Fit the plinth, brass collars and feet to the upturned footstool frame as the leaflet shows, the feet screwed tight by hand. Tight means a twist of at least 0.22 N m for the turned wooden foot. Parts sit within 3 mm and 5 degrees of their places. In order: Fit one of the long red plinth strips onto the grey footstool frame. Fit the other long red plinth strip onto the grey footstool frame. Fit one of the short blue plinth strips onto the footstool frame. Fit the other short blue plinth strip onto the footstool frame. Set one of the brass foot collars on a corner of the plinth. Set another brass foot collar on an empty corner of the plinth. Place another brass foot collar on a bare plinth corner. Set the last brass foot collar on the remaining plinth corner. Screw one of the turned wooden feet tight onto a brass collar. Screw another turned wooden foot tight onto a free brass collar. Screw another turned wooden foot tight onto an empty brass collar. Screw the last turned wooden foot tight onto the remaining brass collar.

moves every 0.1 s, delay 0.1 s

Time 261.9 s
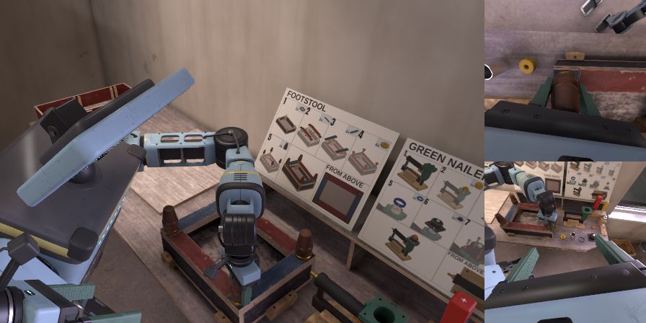C533 R455616339564556552574472439110e401650273 L496702411499600501472499596047e491642487

L500500500500556500500
L500500500500556500500
L500500501500556500500
L500500501499557500500
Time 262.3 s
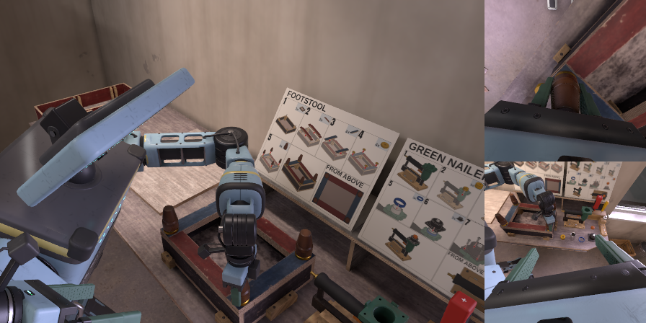C533 R455616339564556552574472439110e401651273 L496702411499600501552500585047e491642487

L500500501499556500500
L500500500500552500500
L500500501500533500500
hold
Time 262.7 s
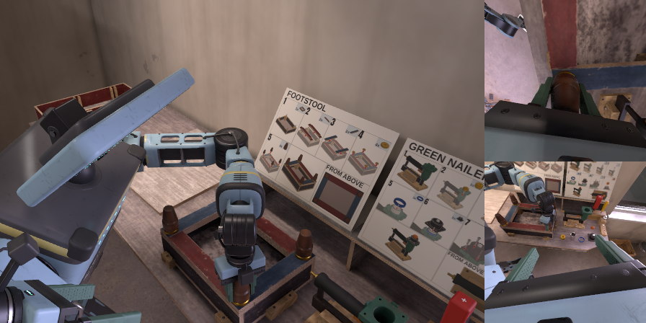C533 R455616339564556552574472439110e401650273 L496702411499600501597501524047e491643487

L500500501500502501500
hold
hold
L500500501500498500510
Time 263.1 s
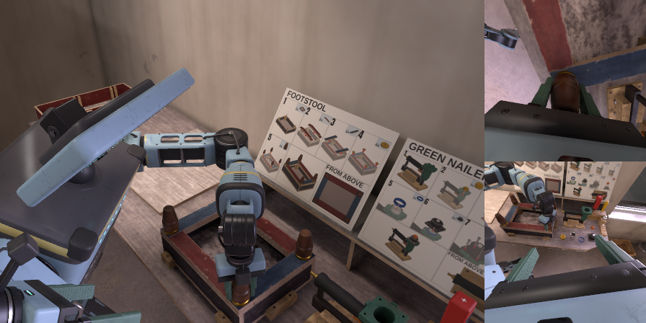C533 R454616339564556552574472439110e401650273 L496702411499600501598501520047e491643487

L500500501500493501500e500496500
L499500500500475501500
L499500499500455500500
L500500499500446500500
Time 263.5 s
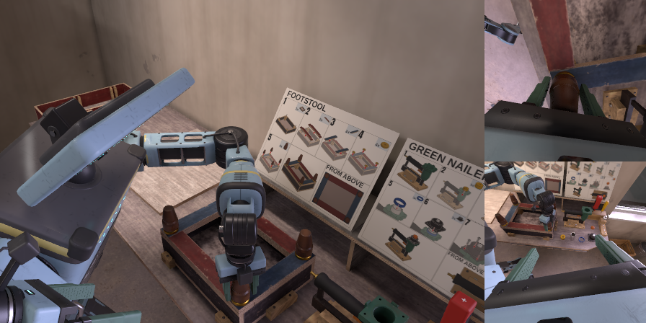C533 R455616339564556552574472439110e401651273 L496702411499600501590501544057e491642487

L500500500500444500500
L500500500500444500500
L500500500500444500500e500498500
L500500500500444500500
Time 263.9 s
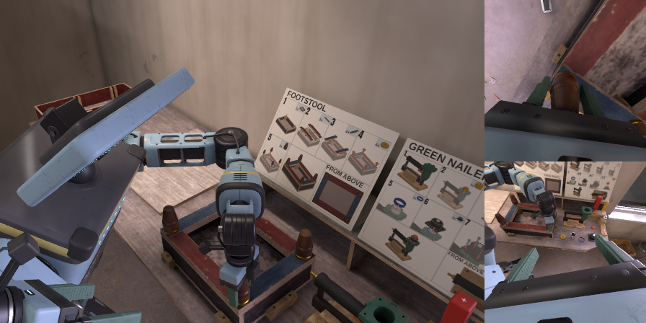C533 R455616339564556552574472439110e401650273 L496702411499600501528500596057e491642487

L500500500500444500500
L500500500500444500500
L500500500500444500500e500498500
L500500500500444500500
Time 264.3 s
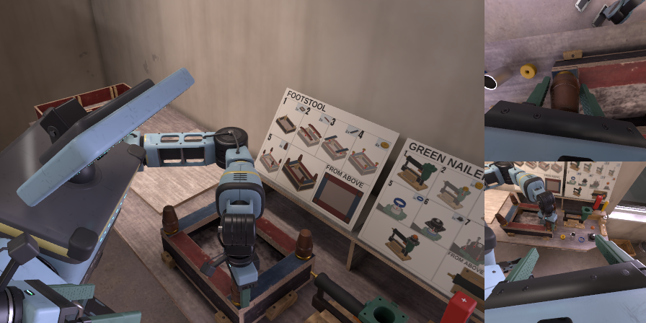C533 R455616339564556552574472439110e401651273 L496702411499600501447499585057e491642487

L500500500500444500500
L500500500500444500500
L500500500500444500500e500498500
L500500500500444500500
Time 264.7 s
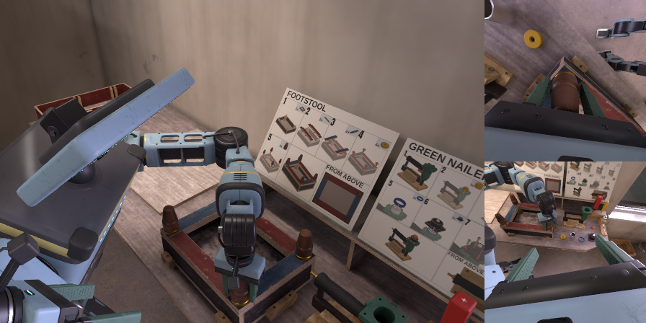C533 R455616339564556552574472439110e401651273 L496702411499600501402499518057e491641487

L500500500500444500500
L500500500500444500500
L500500500500444500500e500497500
L500500500500444500500
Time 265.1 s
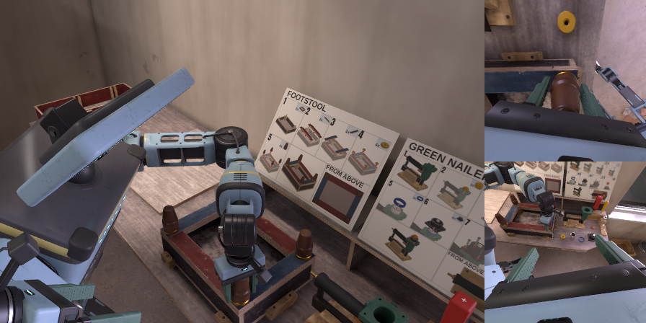C533 R455616339564556552574472439110e401650273 L496702411499600501420500439057e491641487

L500500500500444500500
L500500500500444500500
L500500500501444500500
L500500500501444500500e500497499
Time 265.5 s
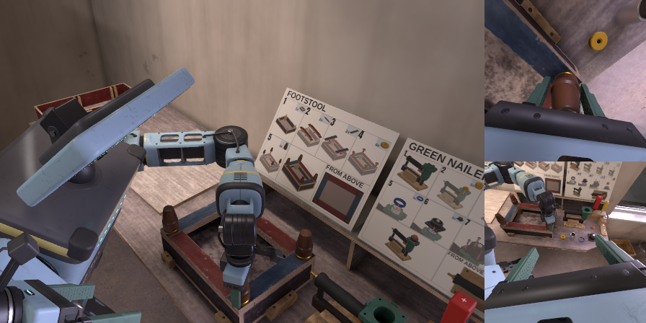C533 R455616339564556552574472439110e401651273 L496702411499600501492501400057e491641487

L500500500500444500500
L500499500500444500500
L500500500500448500500
L500500500500467500500
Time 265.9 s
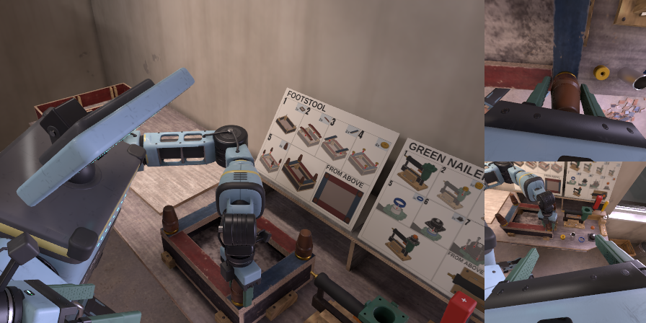C533 R454616339564556552574472439110e401651273 L496702411499600501568501426057e491641487

L500500500500488500500
L500500500
hold
L500500500500500500481
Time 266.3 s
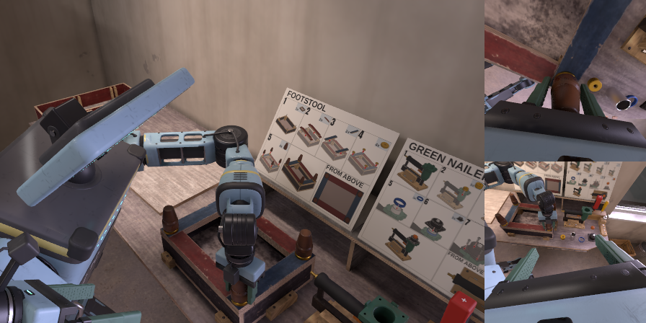C533 R455616339564556552574472439110e401651273 L496702411499600501581501441057e491641487

L500500500500502500500
L500500500500506500500
L499500500500524500500
L499500500500542500500e500498499
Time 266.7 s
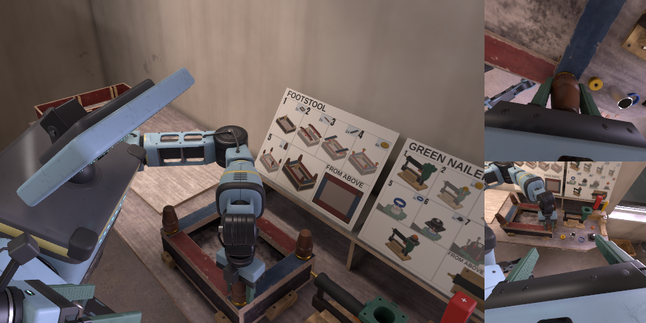C533 R455616339564556552574472439110e401651273 L496702411499600501571501429047e491641487

L499500500500550500500
L499500500500552500500
L499500500500553500500
L499500500500553500500
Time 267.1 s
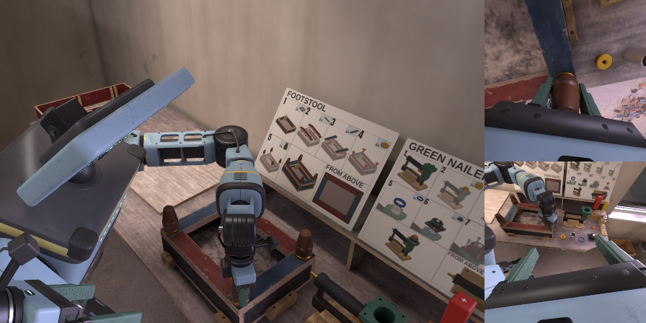C533 R455616339564556552574472439110e401651273 L496702411499600501503501400047e491641487

L499500501500552500500
L499500501500552500500
L499500501500553500500
L499500501500553500500e500498500
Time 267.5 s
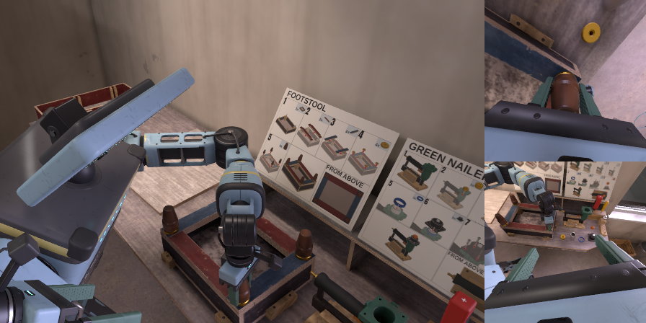C533 R455616339564556552574472439110e401651273 L496702411499600501432500427047e491642487

L499500501500553500500
L499500501500552500500
L500500501500552500500
L500500501500553500500
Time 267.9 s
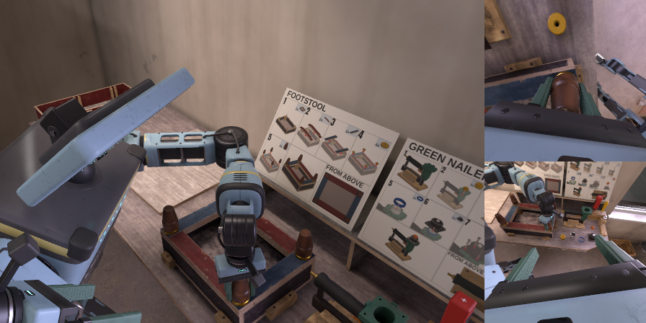C533 R455616339564556552574472439110e401651273 L496702411499600501400499495047e491641487

L500500501500553500500
L500500501500552500500
L500500501500552500500
L500500501500552500500e500498501
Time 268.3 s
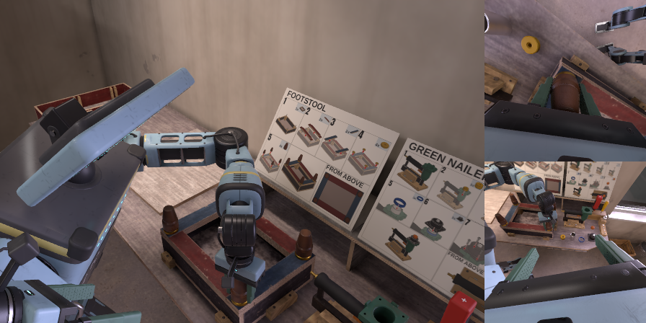C533 R455616339564556552574472439110e401651273 L496702411499600501425499566047e491642487

L500500501500552500500
L500500501500552500500
L500500501500552500500
L500500501500549501500
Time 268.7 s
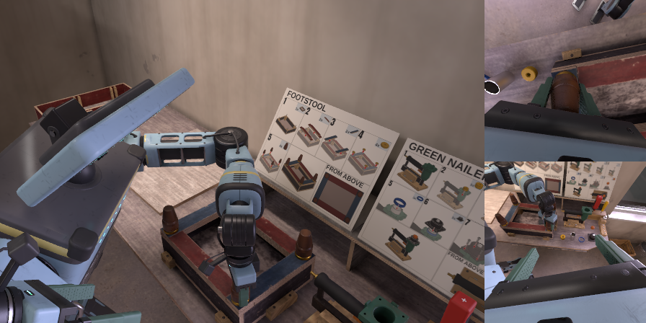C533 R455616339564556552574472439110e401650273 L496702411499600501492499600047e491642487

L500500500500532501500
hold
hold
hold
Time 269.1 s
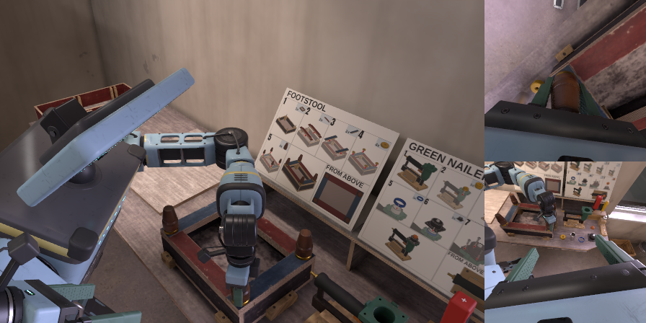C533 R455616339564556552574472439110e401650273 L496702411499600501519500598047e491642487

L499500501500502500517
hold
hold
hold
L500494499500498500500
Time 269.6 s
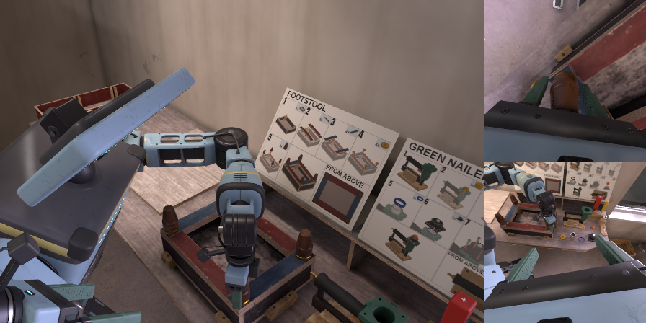C533 R454616339564556552574472439110e401651273 L496702412499600501520499598064e491642487

L499483498500492502500
L497470497499486504500
L496459497499481505500e499478499
L494452497499476506500
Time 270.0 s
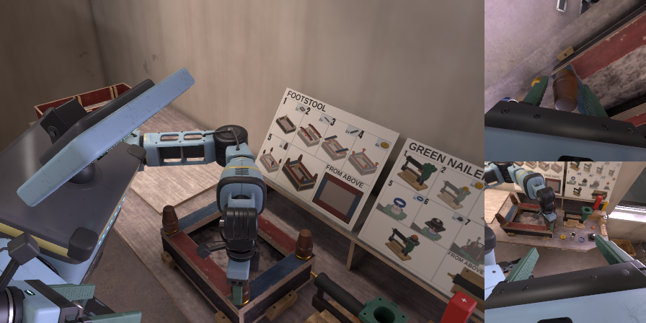C533 R455616339564556552574472439110e401651273 L495693411495600500505501600064e491636487

L493448494499471507500
L493455493498467509500
L492467492496465509500
L493481492494463508500e497491513
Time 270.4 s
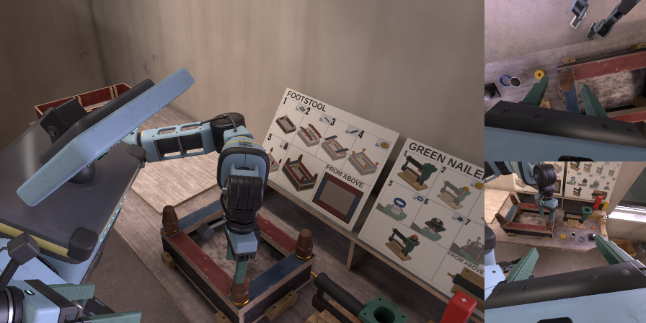C533 R454616339564556552574472439110e401651273 L492673408485599493462501592064e490628488

L493491492493463507500
L495497492493463507500
L495500492492463507500
L496499492492464505500
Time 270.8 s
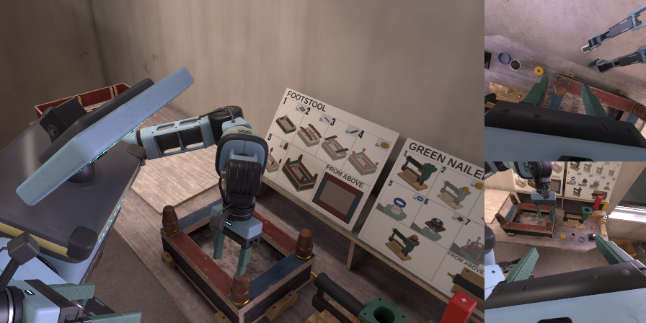C533 R455616339564556552574472439110e401651273 L489669405484596475419502558064e489628495

L496499492492466504500
L497499493491467502500
L497499493491468501500e495490513
L498498494492469500500
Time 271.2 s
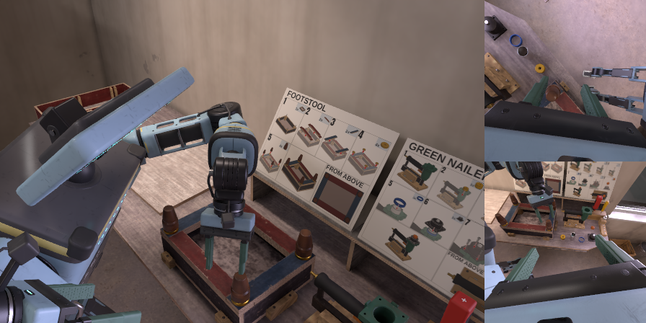C533 R455616339564556552574472439110e401651273 L488669402497591459401502510064e487626501

L498498494492470500500
L499498495492471499500
L499499496493473499500
L499499496494478500500
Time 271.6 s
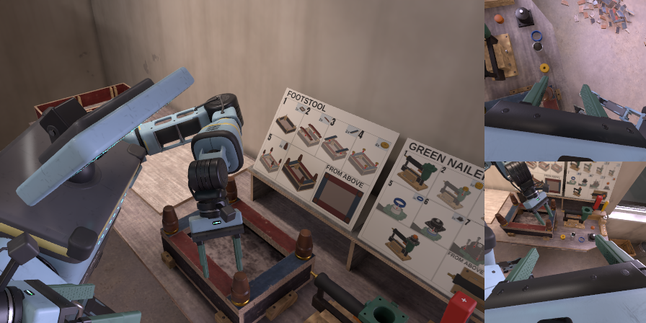C533 R455616339564556552574472439110e401651273 L487669399519586452406502467064e486621502

L499499497495483500500
L499499499497489500500
L500500500499495500500
hold
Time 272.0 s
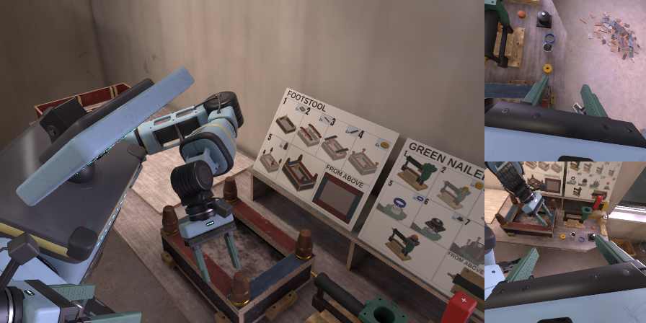C533 R454616339564556552574472439110e401651273 L487668398530583452415499447064e486620500

L500500500
hold
hold
hold
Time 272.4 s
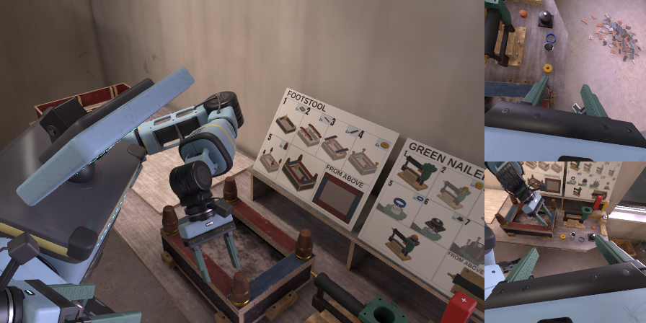C533 R455616339564556552574472439110e401651273 L487668398530583452416500446064e486620500

hold
hold
hold
hold
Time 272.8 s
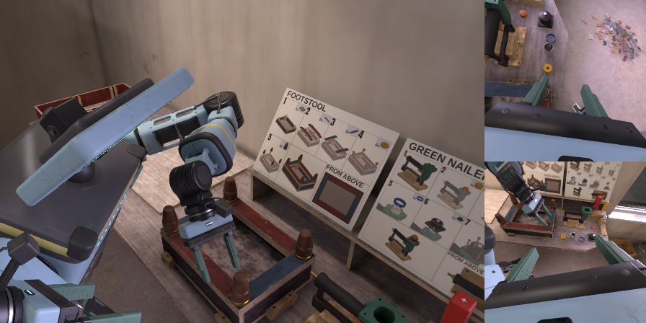C533 R455616339564556552574472439110e401651273 L487668398530583452415500447064e486620500

done
